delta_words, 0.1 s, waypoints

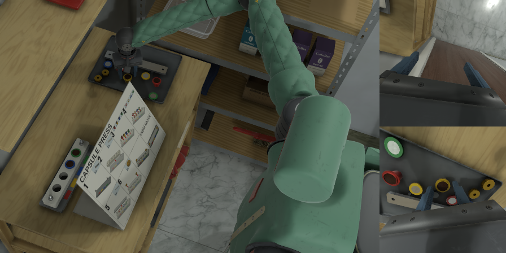R -101 1586 1257, 0 100 0, -96 0 -29, 47. L -487 1427 486, 0 100 0, -27 0 -96, 110. Base. Camera 1635, 8 84 54, 100 -10 0

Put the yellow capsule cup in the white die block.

R right 1 down 7 tipaway 0 L right 0 tipaway 0 B500500500
